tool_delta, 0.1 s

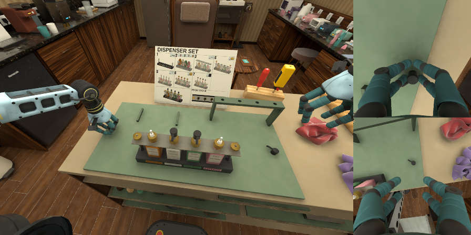R 398 287 260, 0 100 0, 96 0 -29, 43, tips 18 -30 131, 19 30 131, -19 30 131, -19 -30 131. L -317 511 382, 0 100 0, -100 0 -7, 1, tips 19 9 130, 19 -9 130, -19 -17 131, -19 20 131. Base. Camera 545, 0 74 67, 100 0 0

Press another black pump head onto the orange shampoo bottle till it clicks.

R500500500500500500501t500500500i500499500m500500500r500500500 L500500500500499502499t500487493i500520488m500527487r500473488 B500500500
